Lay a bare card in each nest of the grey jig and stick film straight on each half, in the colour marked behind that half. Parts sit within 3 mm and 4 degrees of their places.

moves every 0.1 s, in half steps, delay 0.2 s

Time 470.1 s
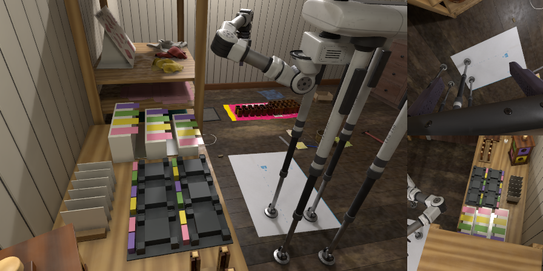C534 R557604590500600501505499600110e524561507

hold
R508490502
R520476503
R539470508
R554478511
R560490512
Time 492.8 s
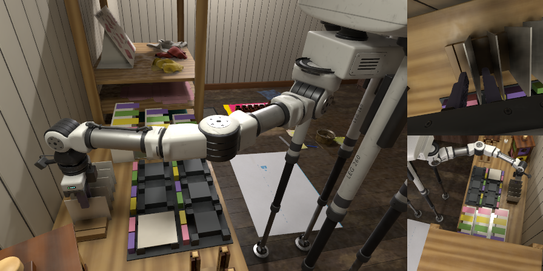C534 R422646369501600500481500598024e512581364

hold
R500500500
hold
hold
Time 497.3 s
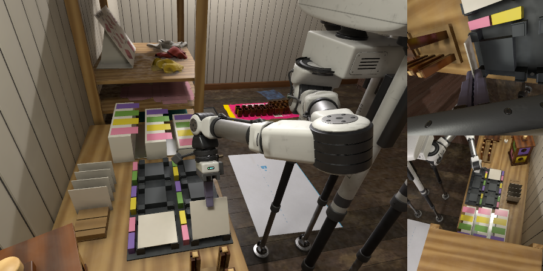C534 R511642366511585448484553583011e561561332

hold
hold
R498506508
R494518522
R492530534e456508511
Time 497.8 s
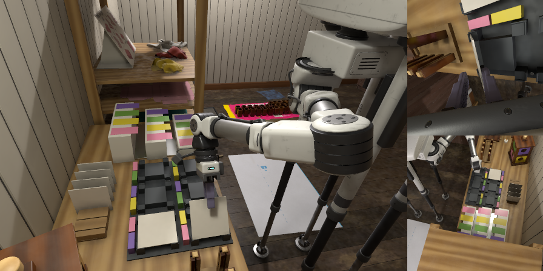C534 R511642366511585448484553583024e560561333

R494536538e442496523
R495540535e444496522
R494542531e452514517
R496540525
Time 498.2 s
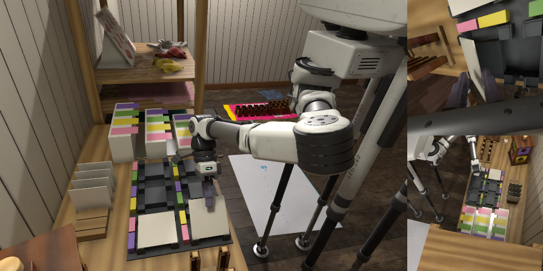C534 R510647371511585448484553583024e553562335

R496538518
R498532513
R498528508
R499520507
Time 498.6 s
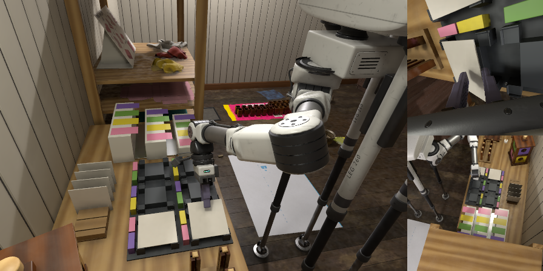C534 R509655377511584448484553583024e545566337

R499516507
R498508508
R497504511
R499500510
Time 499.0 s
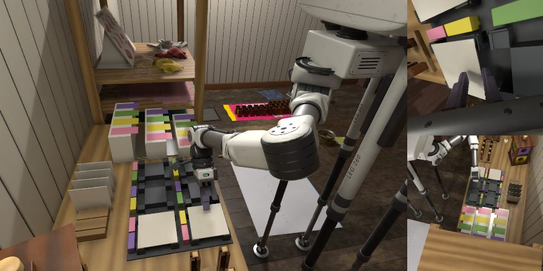C534 R509660378511585448484553583024e542570338

hold
hold
hold
R487480501503500501500
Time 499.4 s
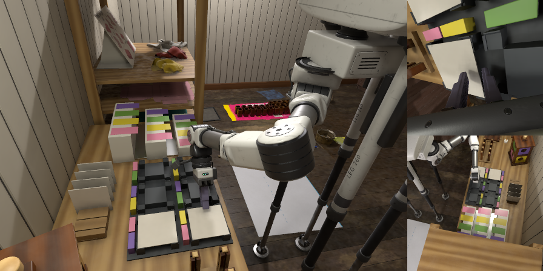C534 R508660380511585448484553583024e541571339

R470462501508500502500
R442450498513500502500e507468501
R418450498515500503500
R398456498519500505500
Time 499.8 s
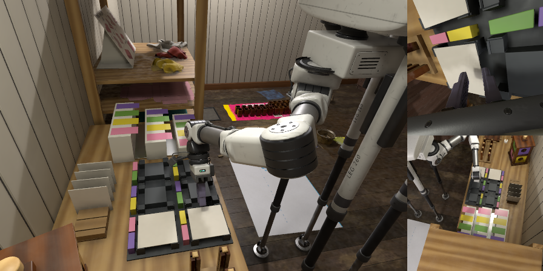C534 R503654380510587452484549586024e543567338

R389464498521500504500
R384472498521500504500e472504516
R383474499522500506500
R382476498520500507500
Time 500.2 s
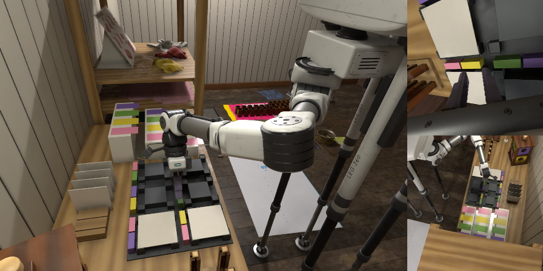C534 R481646380508593464483537591024e540566340

R382476498522500506500e460518523
R382476498519502505500e451512532
R382476498520500507500e447516537
R380480499520500507500e442522544
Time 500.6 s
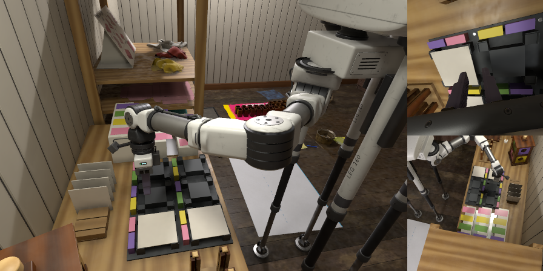C534 R461642379506597477481524595024e534569344

R382480498522500506500e441520549
R384484498519502505500e438516560
R393488498517500506500
R410496500515500506500
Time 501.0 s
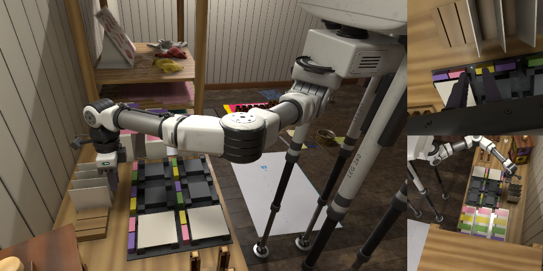C534 R438638379503600491481509598024e523572352

R435500498509500504500
R465504499504500503500
R486502499
R497502499
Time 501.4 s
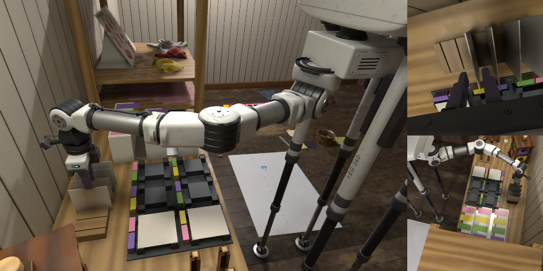C534 R421637379500600500481500598024e512576365

hold
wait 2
R500520500
R500538500
R500546500501500497500
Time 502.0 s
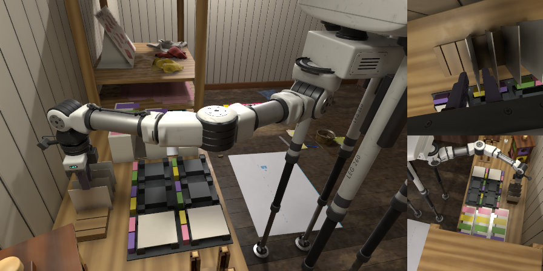C534 R421638379500600500481500598024e510577366

R497534499
R497520499
hold
hold
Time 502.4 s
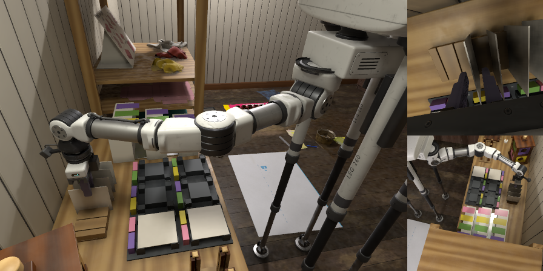C534 R420645379501600500481500598024e510581368

R500500500500500500476
hold
hold
hold
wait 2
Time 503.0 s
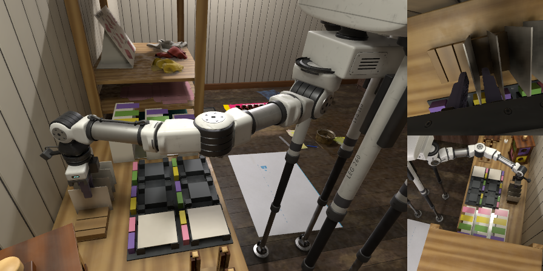C534 R420646379501600500481500598024e510581368

hold
hold
R502496499
R505476502e504480491
R515454503
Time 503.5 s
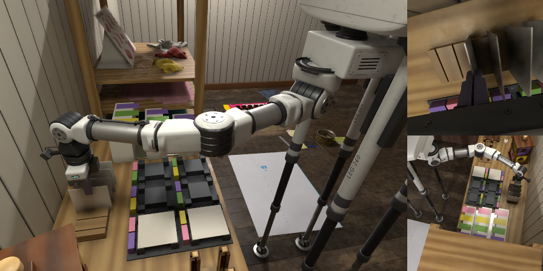C534 R420646379501600500481500598001e510581368

R539442508496500500500
R566446516493500499500
R589460524485500497500e555460439
R601474528477500497500e550458449
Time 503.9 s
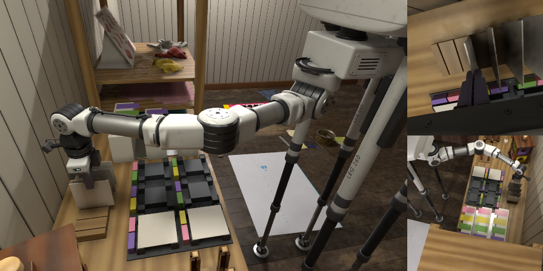C534 R425637380501600498481502598001e515574360

R598492532468502495500e537458468
R588502531463502495500e520464487
R579510531460502495500e501466506
R574514530460500495500e491470517
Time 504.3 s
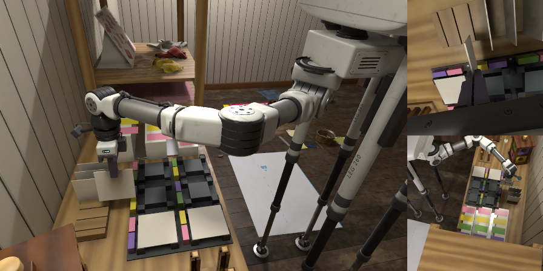C534 R442632384501599484481516597001e522568353

R571514529463500495500e483474523
R569516525466500496500e482484521
R561520519475500496500e487494514
R550522511485500497500e491500509
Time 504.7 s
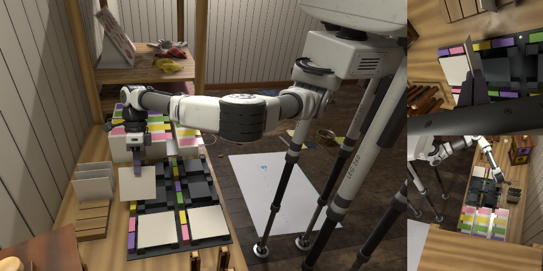C534 R457634390503591459483541589001e521562355

R528514505
R513506502497500499500
hold
hold
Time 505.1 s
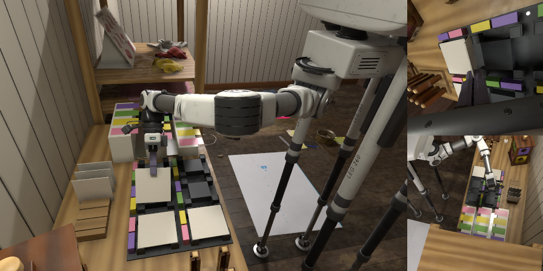C534 R467638393504585447484553583001e520561357

hold
R501508497
R503516496499500498500
R503520496
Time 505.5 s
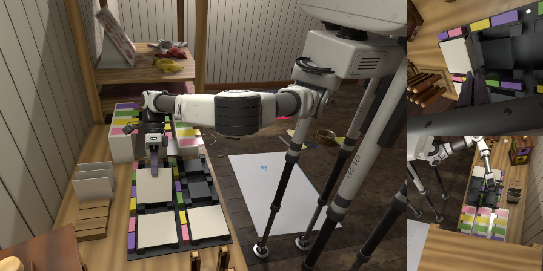C534 R467638393504585447484553583001e520561357

R502514499
R503508498
R504502495501500497500
R501502493502496495500
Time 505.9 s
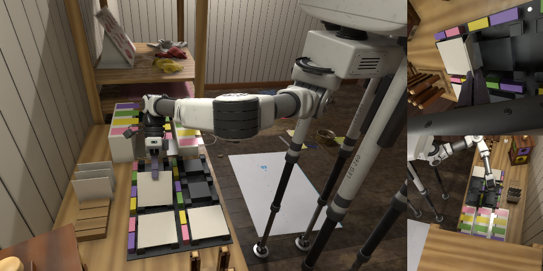C534 R468641392505584447484554583001e520563357

R494504494502494492523
R495504498502496492500
hold
hold
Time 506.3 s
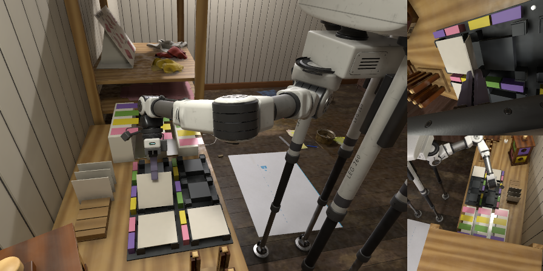C534 R467642391510585448484553583001e519564357

R500500500
hold
R498502501
R496512514
R493524529
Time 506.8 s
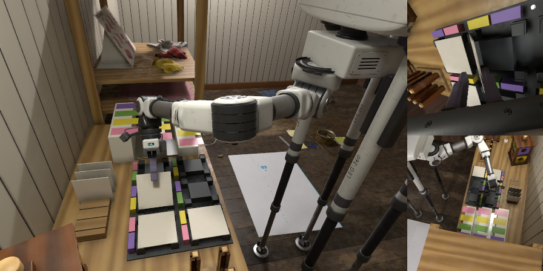C534 R467642391511585448485553583024e519564358

R492534539
R494540538e473522529
R494542533
R495540528
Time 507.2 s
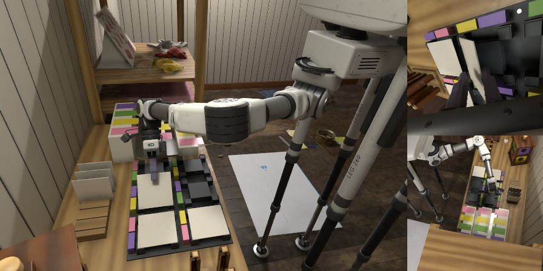C534 R466647397511585448485553583024e516568361

R496540521
R497536515
R497530511
R499524507
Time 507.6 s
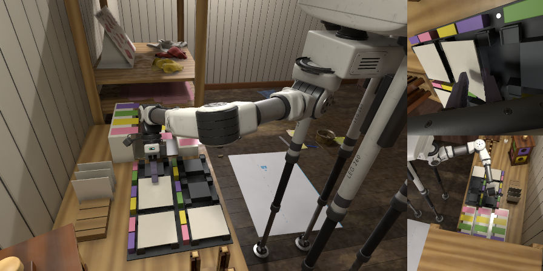C534 R465655402511585448485553583024e511573365

R499518507
R499512507
R497506511
R497502511
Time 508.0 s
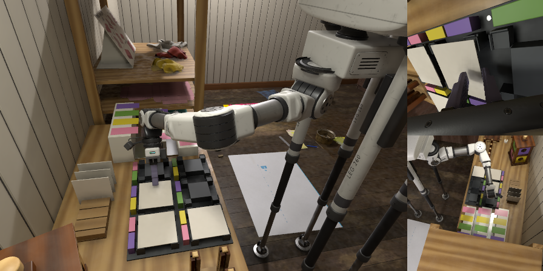C534 R465660404511585448485553583024e510576367

hold
hold
hold
R491482496503500501500
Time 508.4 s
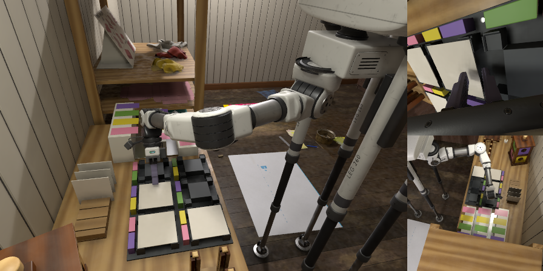C534 R465660405511585448485553583024e509577368

R479464491505500502500e507474492
R462448485511498503500e509470488
R448442481518500504500e514470483
R431440475526500506500e520476475
R423444472532500507500
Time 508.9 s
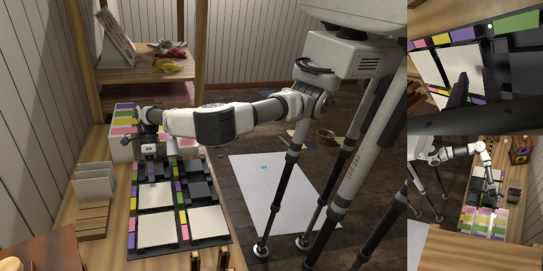C534 R461655404510587451484550585024e510574367

R416446469534500508500
R414448470534500508500
R413452468534500508500e498500501
R412458469532500507500
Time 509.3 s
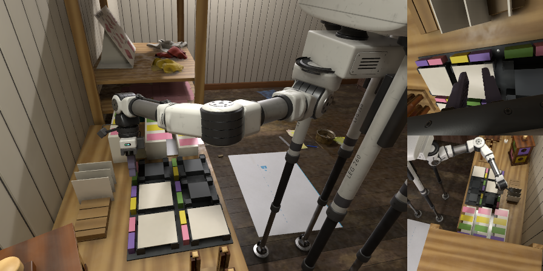C534 R446643399507595470482531593024e513571363

R413474468528500509500
R420492472525500507500
R436510476516500505500
R453516483508500502500
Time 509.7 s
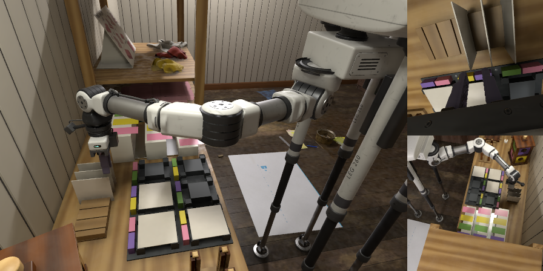C534 R427635392502600494481506598024e511574366

R476514490504500503500
hold
hold
R500500500
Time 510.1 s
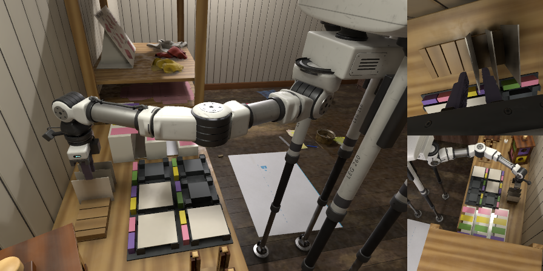C534 R419637389500600501481500598024e508577371

hold
R500510500
R498528501
R497542499499500498500e495512507
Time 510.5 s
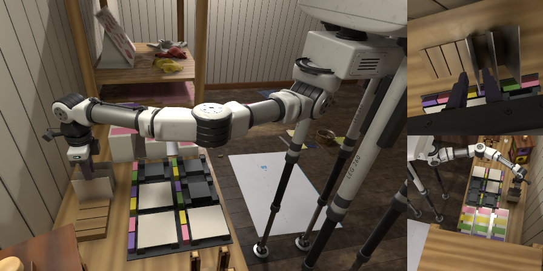C534 R419637388500600500481500598024e508577370

R497540499e496514509
R497526499e497510506
R501514502
R500504500
